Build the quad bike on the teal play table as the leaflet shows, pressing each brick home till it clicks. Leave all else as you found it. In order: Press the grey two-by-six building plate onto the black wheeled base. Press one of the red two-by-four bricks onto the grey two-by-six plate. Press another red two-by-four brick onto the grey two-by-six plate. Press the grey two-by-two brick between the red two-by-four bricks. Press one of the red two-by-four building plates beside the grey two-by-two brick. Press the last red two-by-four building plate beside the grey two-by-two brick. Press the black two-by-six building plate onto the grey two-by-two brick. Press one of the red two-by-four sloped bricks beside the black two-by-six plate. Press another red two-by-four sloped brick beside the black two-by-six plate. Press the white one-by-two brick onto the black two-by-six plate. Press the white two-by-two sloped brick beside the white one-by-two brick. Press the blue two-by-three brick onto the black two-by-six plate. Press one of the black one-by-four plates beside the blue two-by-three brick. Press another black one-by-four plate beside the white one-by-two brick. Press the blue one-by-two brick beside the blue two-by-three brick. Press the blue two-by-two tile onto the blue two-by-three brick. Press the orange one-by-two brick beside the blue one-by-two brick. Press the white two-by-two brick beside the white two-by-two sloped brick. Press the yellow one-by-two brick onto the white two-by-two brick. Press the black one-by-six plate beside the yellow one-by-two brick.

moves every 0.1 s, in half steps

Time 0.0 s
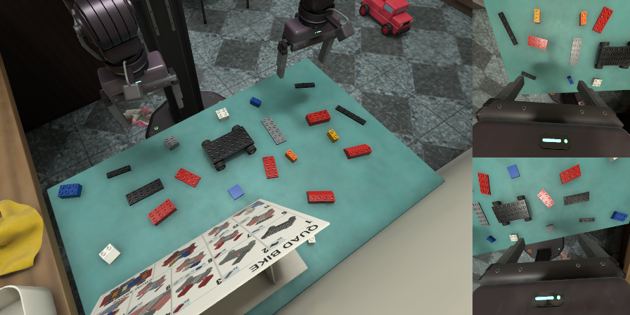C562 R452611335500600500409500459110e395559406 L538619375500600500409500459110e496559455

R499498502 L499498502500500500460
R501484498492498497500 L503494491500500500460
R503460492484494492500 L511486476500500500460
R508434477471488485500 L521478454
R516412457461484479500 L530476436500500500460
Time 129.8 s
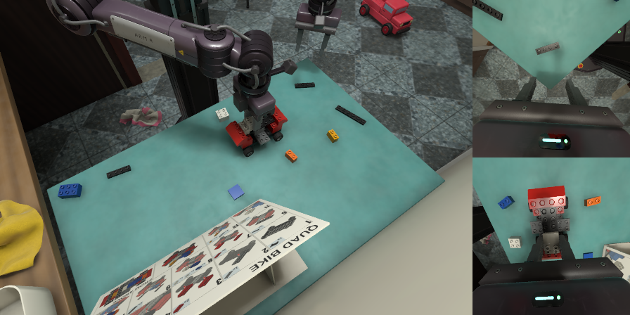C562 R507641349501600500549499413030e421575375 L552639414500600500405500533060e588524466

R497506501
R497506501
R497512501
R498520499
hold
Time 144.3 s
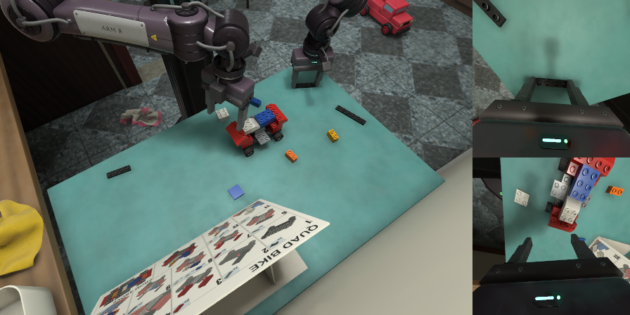C562 R487632344491598485583500445079e406571367 L551660399500600500400500495063e581544454

R392528469506458497500
R392528469506458497500
R392528469506456497500
R392528469507456499500
R390528468507458499500
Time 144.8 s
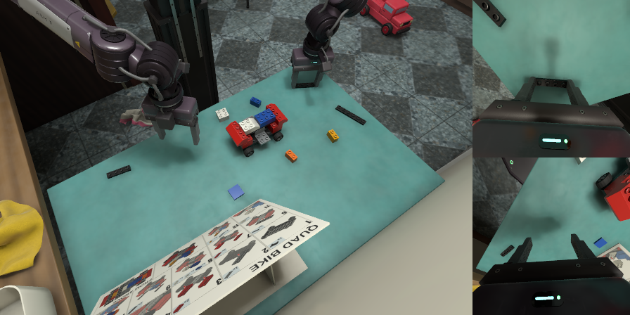C562 R457640336499599490599500483079e386561384 L551660399500600500400500495063e581544454

R390528468507458499500
R389528470507458499500
R392528469508458502500
R394528470508460502500
R402524472506462501500e461466463
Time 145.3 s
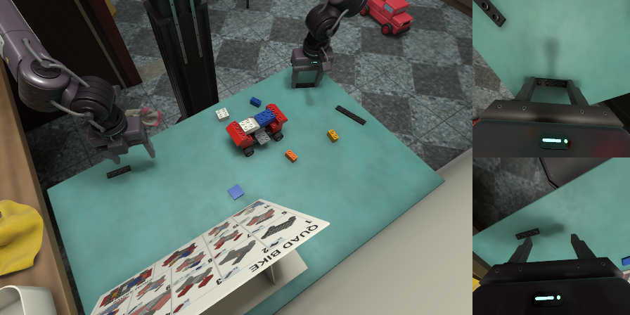C562 R428648327501600497597500523079e376553382 L551660399500600500400500495063e581545454

R415520477505468503500e469470470
R436518484504476502500e479480475
R460516490502484501500
R478510495
R491502500499498502500
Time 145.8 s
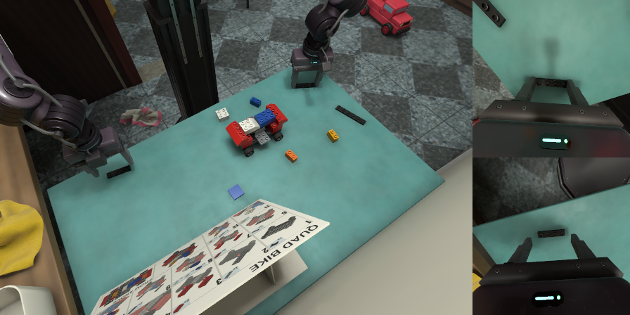C562 R415652323500600500592500539079e371548377 L551660399500600500400500495063e581545454

hold
R501500503500500500500
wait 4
R501498503
hold
R501500503
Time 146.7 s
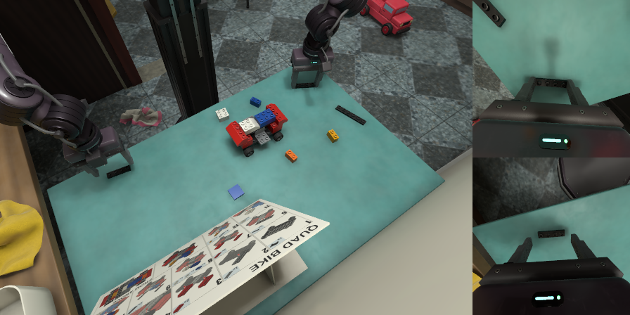C562 R415652324500600500592500539079e371548376 L551660399500600500400500495063e581545454

hold
hold
R499514502
R499530502
R501534503
R499528502
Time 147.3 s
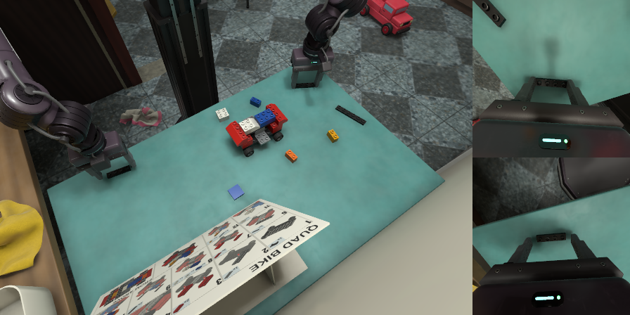C562 R416658324500600500592500539079e372550375 L551660399500600500400500495063e581545454

R499516502
hold
hold
R500498500500500500473
hold
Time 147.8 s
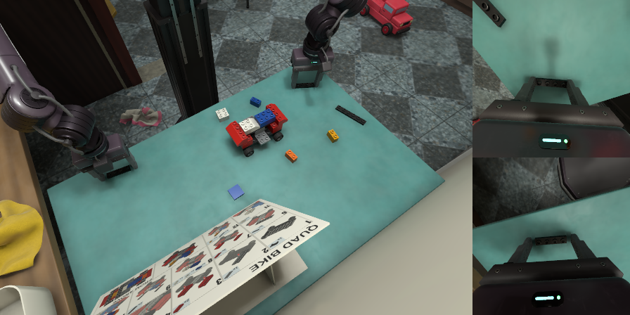C562 R416660324500600500592500539079e373551375 L551660399500600500400500495063e581545454

hold
hold
hold
hold
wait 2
R512484504500510500500 L498476499500512500500
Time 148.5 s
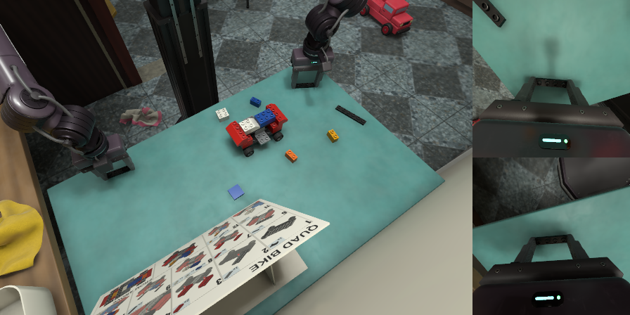C562 R416660324500600500592500539063e373551375 L551660399500600500400500495063e581545454

R529470509500520500500 L493454492500526500500
R557468517500534500500e528526536 L479444471500544500500
R581468523500548500500e551542545 L467442452500558500500
R599468524500558500500e566550547 L456448438500564500500
R605470525500562500500e575550547 L449458430501566498500
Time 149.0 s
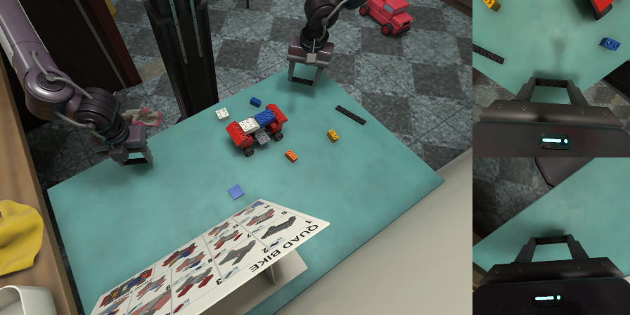C562 R433652328500600500600500503063e382558385 L544646389500600499408500538063e583544448

R608470527500562500500e579544547 L447466426501566498500
R608470527500562500500e572532539 L447470426500564500500
R606470527500562500500e560524523 L447474426500564500500
R606470527500562500500e546520504 L445474425501560498500
R606470527498562499500e536520488 L447478430501536498500
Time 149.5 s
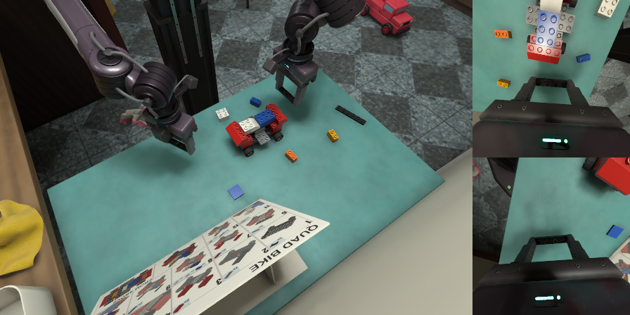C562 R463643335500600500584500446063e400567393 L530638368500600500446500584063e577551424

R606472527498562499500e535520473 L452484438e472502417
R604472526500558500500 L466498454e483490434
R601474527500550500500 L480508473e489494462
R589480525500530500500 L491508491
R574486519
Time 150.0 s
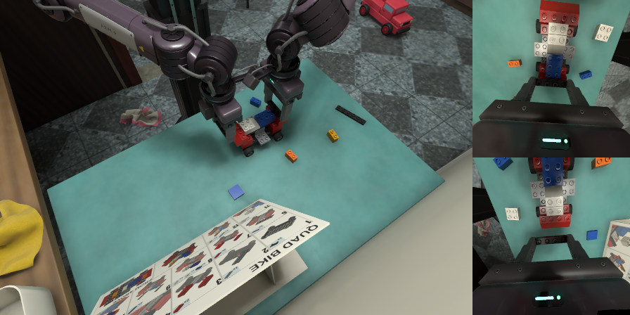C562 R490637342499600500550500413063e411573383 L522638357501600500450500587063e572551409

R550500513
R527510508
R512508504
hold
hold
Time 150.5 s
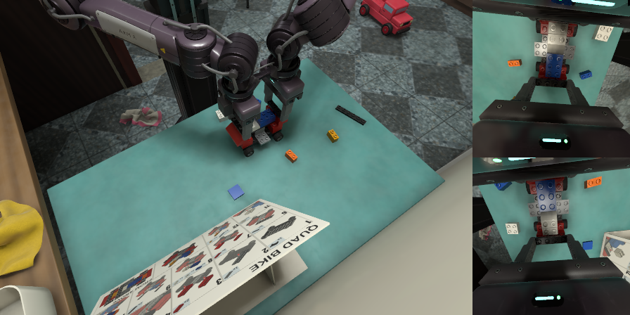C562 R498638344500600500550500413063e416574379 L522638358500600500450500587063e572551410

hold
hold
hold
R497500501
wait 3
R497502501 L500502504
R496504500 L499504506499502502500
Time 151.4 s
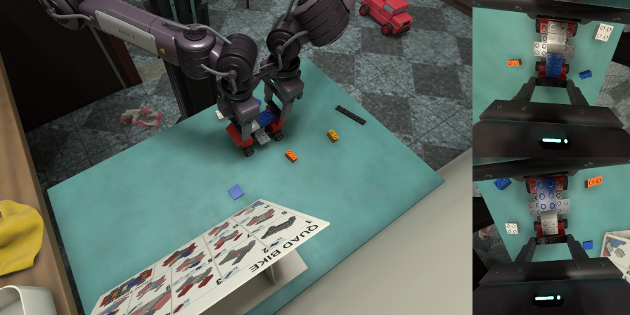C562 R498638343500600500550500413063e416574380 L523638358500600500451500587063e572551410

R496506500 L500506504
R499506502 L499508502
R499504502
L497500501
hold
L497500501
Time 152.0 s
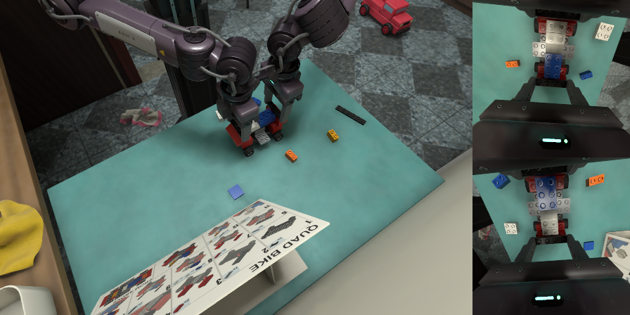C562 R497639343500600500550500413063e415574379 L522639358500600500451500587063e573552411

L497502501
L499506502
L499514502
L499522502
L503524504
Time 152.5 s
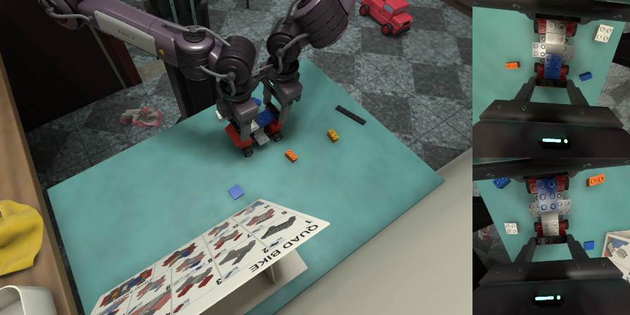C562 R497639344500600500550500413063e415574379 L522640358499600499451500587063e572552411

L504518505
L503504504
L501498503
L499496502
hold
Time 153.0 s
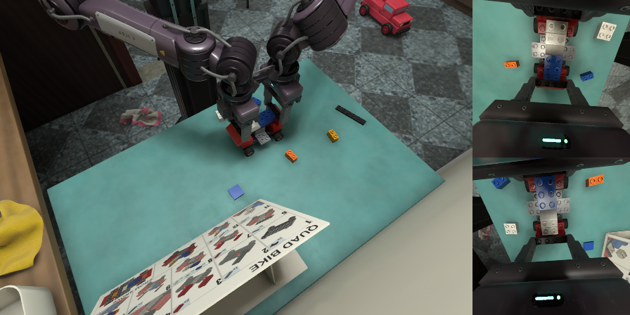C562 R498639343500600500550500413063e415574379 L522641358500600500451500587063e572552411

hold
hold
hold
R499500502 L497496501
hold
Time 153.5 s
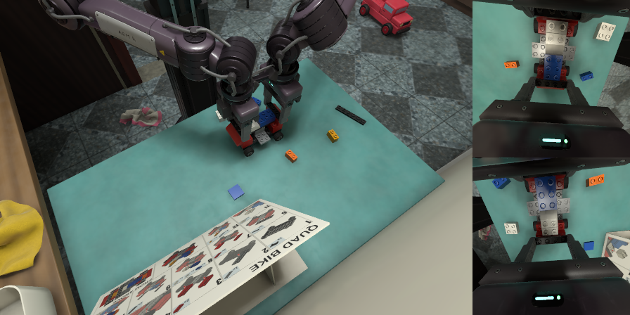C562 R497639343500600500550500413063e415574379 L522641358500600500451500587063e572552411

hold
hold
hold
R500500504
R500500504500502500500
R501500503
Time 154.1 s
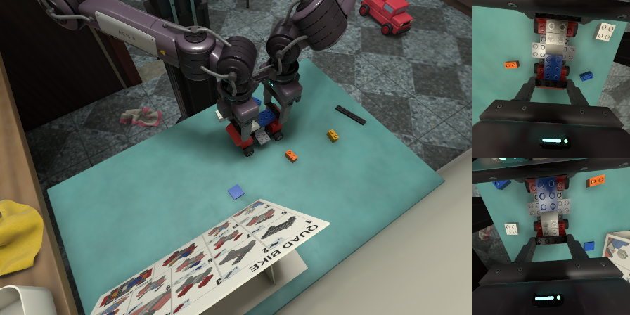C562 R498639344500600500549500413063e415574379 L522641358500600500451500587063e572552411

R500502500
R499506502
R499512502
R499520502
R497518501
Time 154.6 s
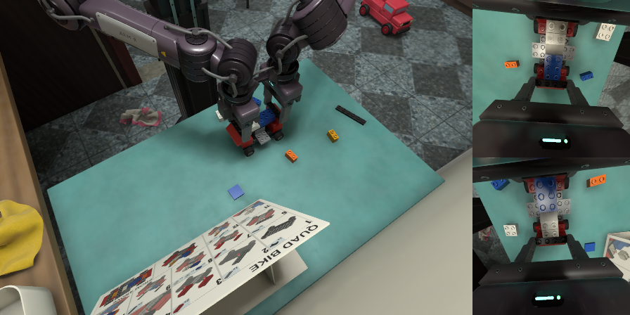C562 R498641344500600500549500413063e416574379 L522641358500600500451500587063e572552411

hold
R497508501
R497500501
hold
hold
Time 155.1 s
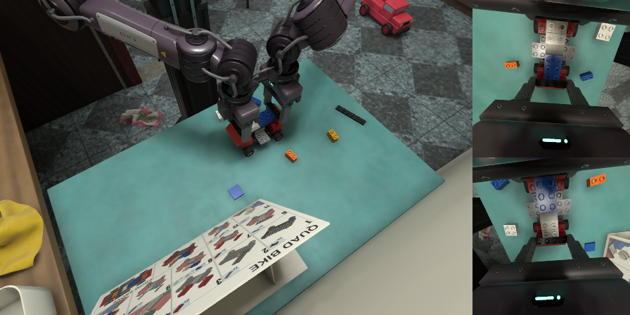C562 R498641344500600500549500413063e416574379 L522641358500600500451500587063e572552411

hold
hold
hold
R499500502500500500510 L499498502500498500510
R499500502500500500508 L499498502500498500508
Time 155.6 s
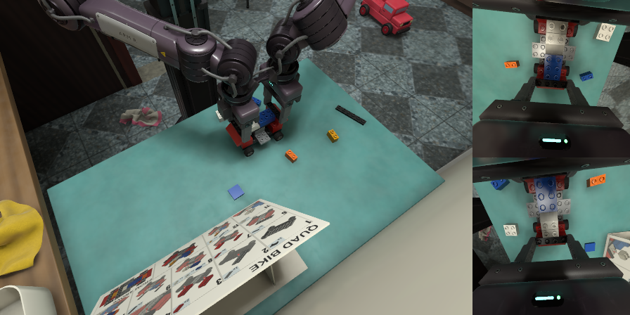C562 R498641344500600500549500413063e415574379 L522641358500600500451500587063e572552411

L499498502500500500500
hold
hold
hold
R498486499 L499486502
R498468499 L497460501
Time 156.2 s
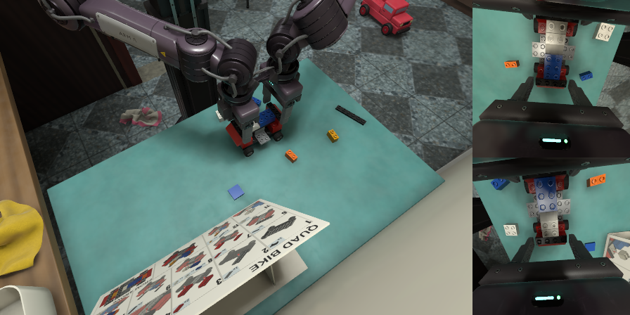C562 R498640344500600500549500413071e416574379 L522640358500600500451500587071e572552411

R495462484 L489442517e520470484
R487468452 L477436547e533452477
R486490424500498500477 L472452560500486500461e529454479
R486520408500496500500 L472486556502462501500e517468482
R490538401500494500500 L478510545502442501500e508476481
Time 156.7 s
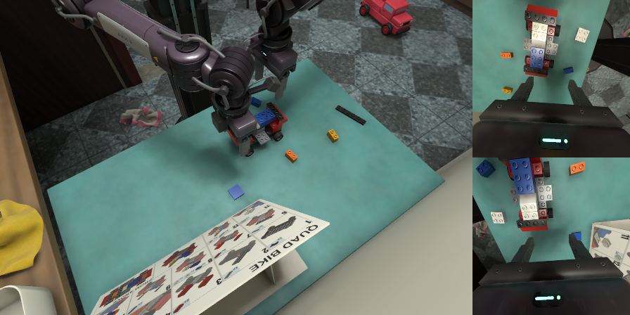C562 R496635331500600500550500413071e422575379 L517627367500600499444501583071e578542406

R496542402500492500500 L481516535502432501500e501490489
R501544414498492499500 L484520530500430500500e496510507
R502548437498494499500 L487524529500430500500
R500546462498496499500 L488526527500430500500
R498538483498496499500 L489528524500428500500
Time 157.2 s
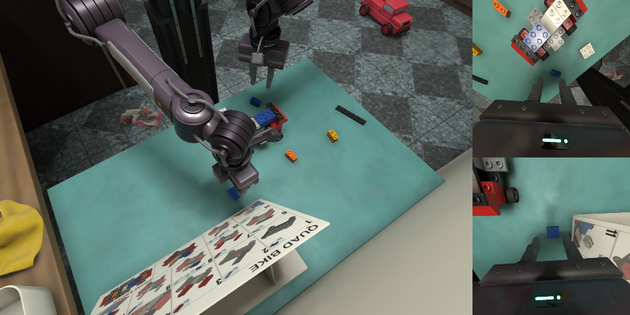C562 R495649308500600501556501417048e430575367 L513634377500600500404500526032e577546409

R498524495 L492530519500428500500
R500510500 L491532516500430500500
L493534512500430500500
L495536509500430500500
L498536508498430499500
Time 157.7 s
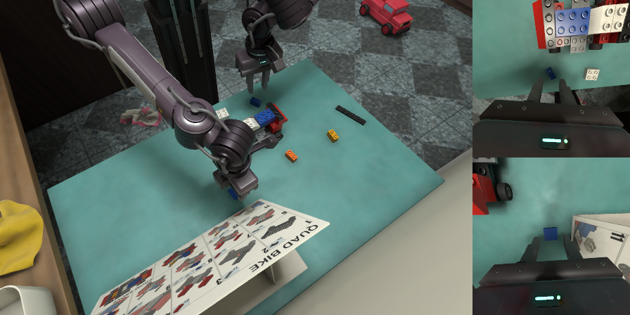C562 R495652308500600500557500418048e430574365 L511643380500600501409501460032e573553418

L497536505497430501500
L497534505499436502500e479528548
L498532504500446500500e471532555
L499524502500462500500e475524541
L499512502e490510519
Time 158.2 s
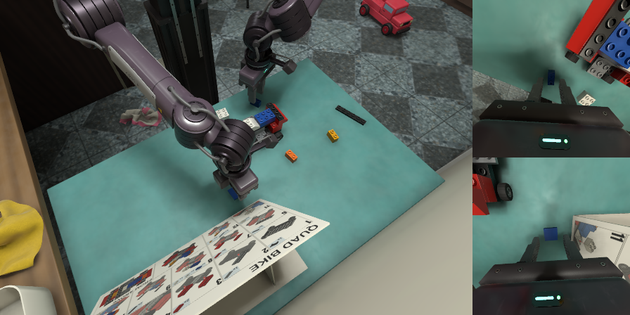C562 R495652308500600500557500418048e430574365 L511652381500600501443501418032e567561430

hold
hold
hold
L499512502e496504507
L499524502498502499500e491508513
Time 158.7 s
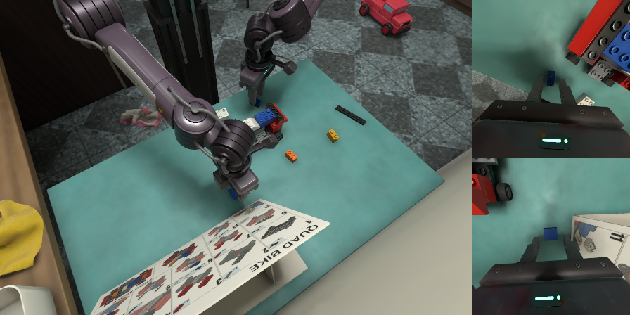C562 R495652307500600500557500418048e430574365 L511654381500600500444500417032e567561431

L497526501
L499522502
L500514500
hold
hold
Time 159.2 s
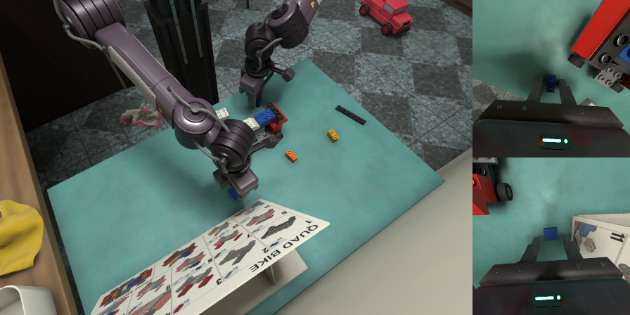C562 R495652308500600500557500418048e430574365 L511658381500600500443500418032e565562432

L499498502500500500475
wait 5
L499500502
hold
hold
hold
hold
L499502502
hold
hold
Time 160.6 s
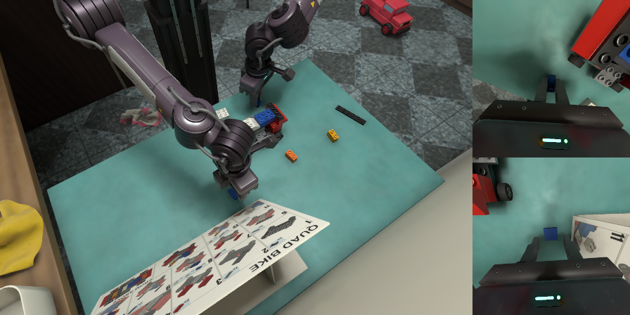C562 R495652308500600500557500418048e430574365 L511658381500600500443500418015e565562432

L499478502500504500500
L500448500500512500500
L501418489500522500500
L505404478500528500500e503496474
L515416456501530498500
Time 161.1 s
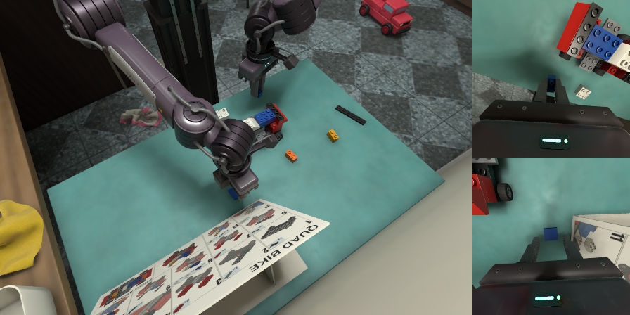C562 R495652308500600500557500418048e430574365 L511642379499600499432499427015e567561431

L521436436501530498500e505486423
L523456424501530498500e524462401
L526476418501528498500e528444397
L524496426502524501500e518450421
L515512451500516500500e505474457
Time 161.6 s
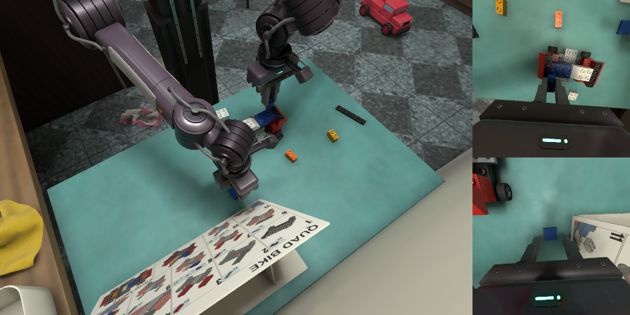C562 R496652307500600500557500418048e430574365 L518633361500600500416500446015e571552408

L508516477500510500500
L502508492
hold
hold
hold
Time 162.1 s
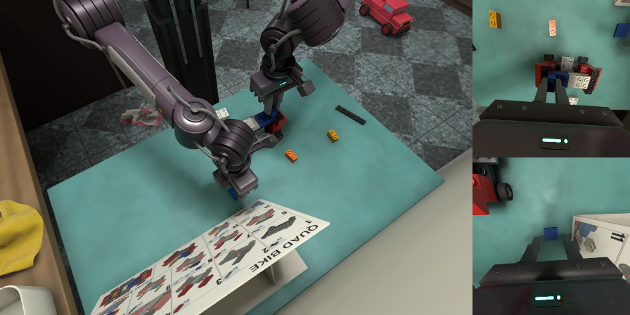C562 R495652308500600500557500418048e430574365 L519635355500600500413500452014e571551406

R499514502 L497502505498498499500
R500530504 L496504507
R498534504 L497504505
R499528502 L498504504
R500516500 L499504502
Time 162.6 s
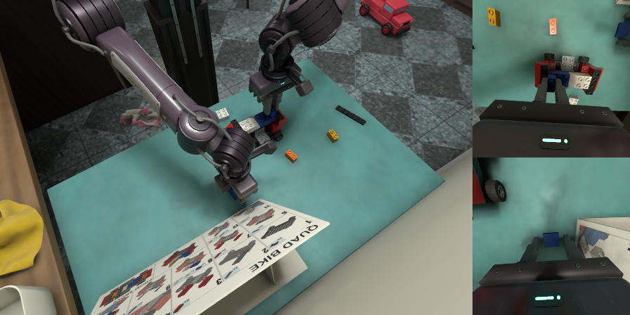C562 R496659308500600500557500418048e431574363 L519636356500600500413500451014e571551407

L499506502
L499512502
L501516503
L501512503
hold
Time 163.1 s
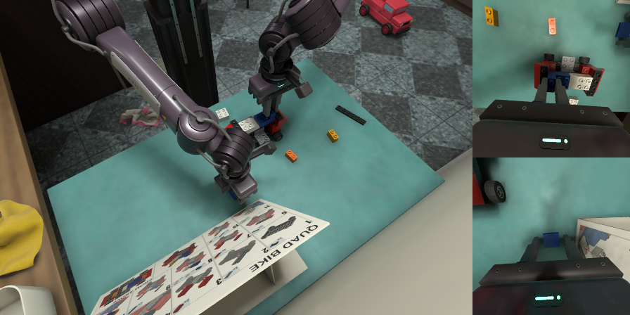C562 R495660308500600500557500418048e431574362 L518638356500600500413500451014e570552407

L503506504500500500500
L503500504
R499498502500500500472
hold
hold
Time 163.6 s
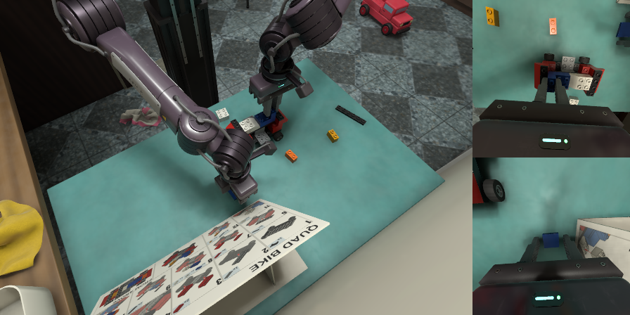C562 R496660308500600500557500418048e431574362 L519638356500600500413500451014e570552407

hold
hold
hold
hold
hold
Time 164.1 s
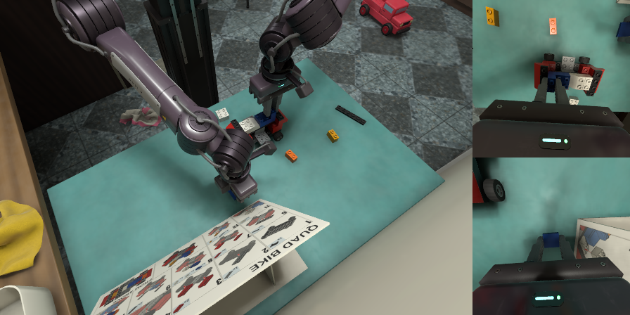C562 R495660308500600500557500418031e431574362 L519638356500600500413500451014e570552407

L499500502500500500510
L499500502500500500508
hold
hold
hold
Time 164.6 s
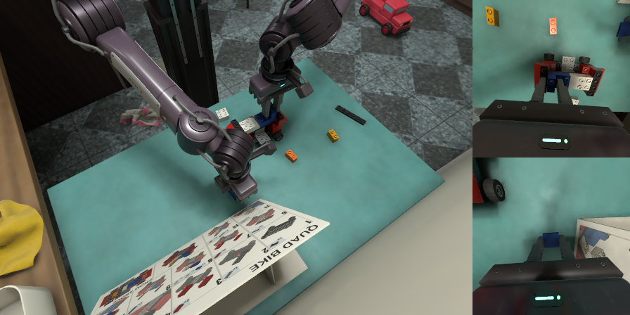C562 R495660308500600500557500418031e431574362 L519638356500600500413500451022e570552407

hold
R499486502 L499486502500502500500
R499466502500502500500 L499462502500504500500e512486491
R501442510 L505438507498514499537e529460479
R506420522500502500500 L514418517500528500500e546432473
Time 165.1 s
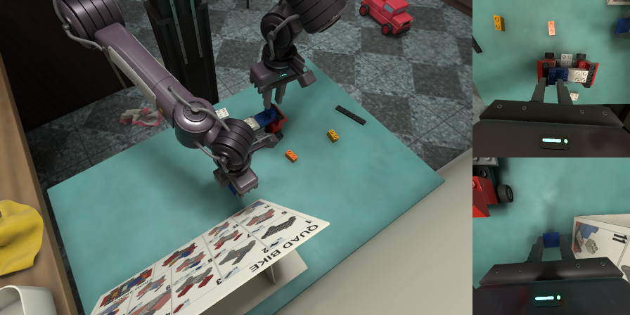C562 R496651309500600500556500417031e430575365 L520628357500600499409500458022e573548405

R513412539500504500500 L534424539500538500500e563410489
R523418562500504500500 L561456565501542498500e573412528
R532436583499504502500 L579492581503544499500e566440572
R540460599499504502500 L582520585502546501500e552464598
R541478606502504501500 L578538583502546501500e540474603
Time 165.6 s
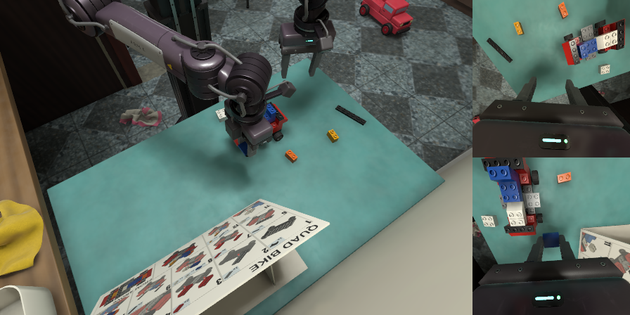C562 R504634329500600499552499415031e427575375 L538623375500600500400500498059e590529417

R541488606503504499500 L574546578500544500500e528474599
R536494597501504498500 L565550569500540500500
R529494581500504500500 L554550556501536498500
R521496562 L536546538501528498500
R514502542 L519540519500518500500
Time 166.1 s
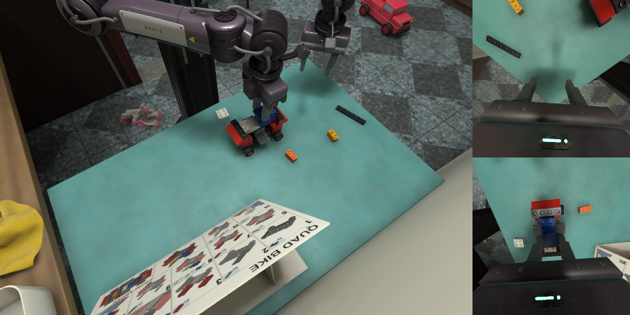C562 R513632351500600499550500413031e425575376 L553637390500600500404500530059e594525437

R506506523 L505526507500510500500
L499510502
hold
hold
R499498502
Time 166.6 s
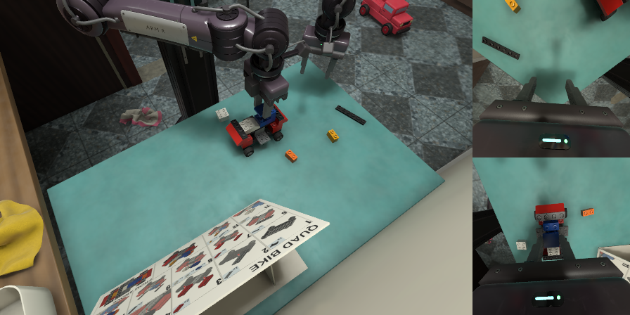C562 R513633353500600500550500413031e425575376 L553639391500600500405500532059e594526437

hold
hold
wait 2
R496502498 L496498500
R497506496
R499508497
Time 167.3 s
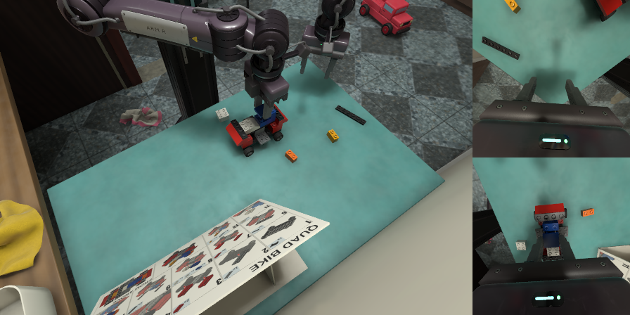C562 R513634353500600500550500413031e426575375 L553639391500600500405500532059e594526437

R498510499
R499514502
R501516503
R500512500
R497508501
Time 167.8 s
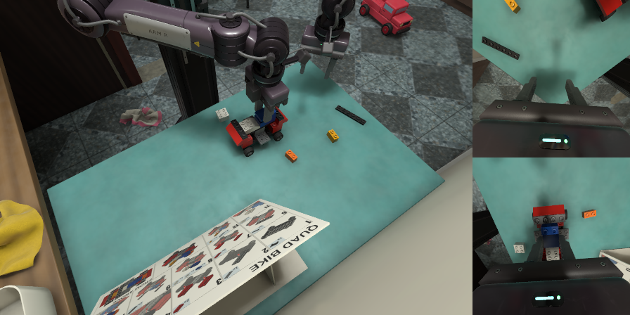C562 R514637353500600500550500413031e426575374 L553639391500600500405500532059e594526437

R497506501
R497508501
R497514501
R498520499
R496518498
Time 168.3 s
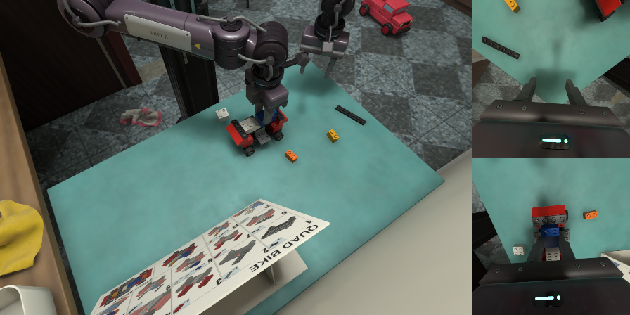C562 R514639353500600500550500413031e427575374 L553639391500600500405500532059e594526437

R496514500500502500500
R494508499
R494500499
R496500500500500500500
hold
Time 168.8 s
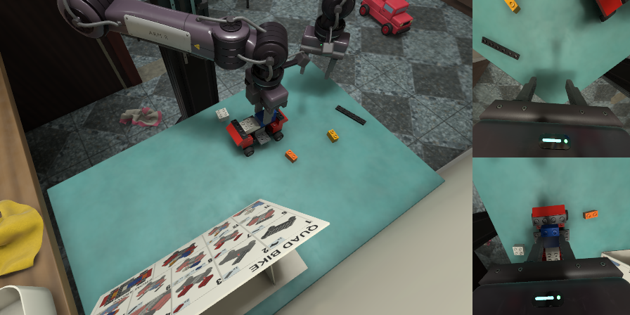C562 R514639353500600500549500413031e426575374 L553639390500600500405500532059e594526437

hold
hold
R497500501500500500510
R497500501500500500508
hold
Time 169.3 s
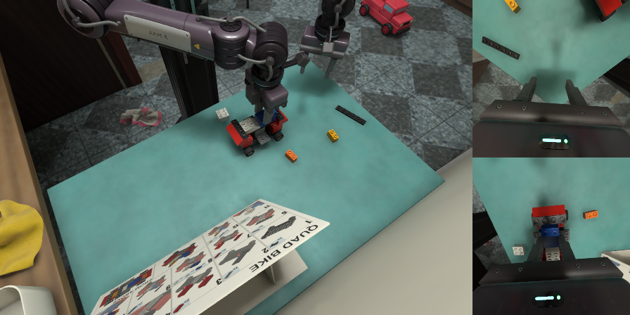C562 R514639353500600500549500413031e426575374 L553639391500600500405500532059e594526437

hold
R498498499
hold
R492490498500502500500 L495494488500504500488
R484474496500506500500 L488488468500508500500
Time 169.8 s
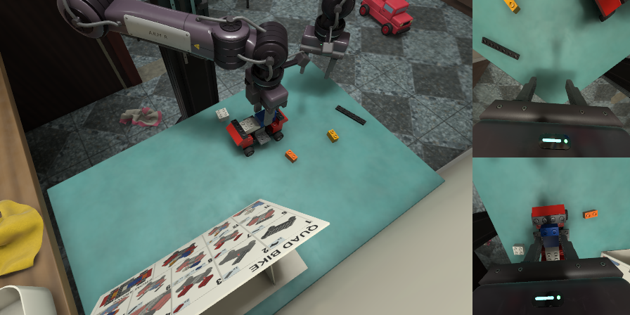C562 R513638353500600500549500413039e426575374 L553639390500600500406500533059e594526436

R462470486500512500521 L478486440498514499500
R432482470500520500500 L470486413498520499500
R409494462500528500500 L465486397501526498500e478514397
R397502458500532500500 L461486388501528498500e469510388
R394506456500532500500 L460488385500528500500
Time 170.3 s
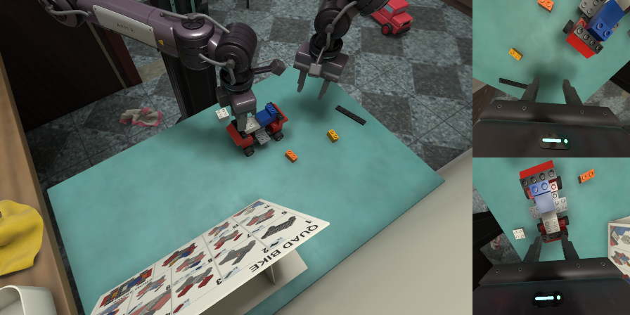C562 R498634346500600500533500405040e412573382 L546636369500600500413500549047e589530414

R392508456500532500500 L461492386500528500500
R396508457500530500500 L464504390500528500500
R397510458499530502500 L464526394500528500500
R405508460499530502500 L470550416498526499500
R419506465500526500500 L480566448498522499500
